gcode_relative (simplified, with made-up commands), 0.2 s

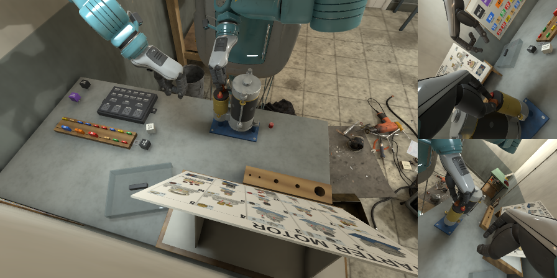R 494 -124 262, 0 0 -100, 11 99 0, 10, tips 15 29 124, 16 64 125, 6 44 74. L 372 -18 202, 16 19 -97, -98 10 -14, 0, tips 15 -37 124, 16 -60 124, 7 -44 65. Base. Camera 847 83 668, -49 -16 -85, -26 97 -4

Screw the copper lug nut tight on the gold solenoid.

T1 G91 G1 X0.0 Y0.0 Z0.0 A0.0 B0.0 C0.0 S10.1
T2 G91 G1 X0.3 Y-0.1 Z-0.2 A2.1 B5.1 C-21.4 S0.0
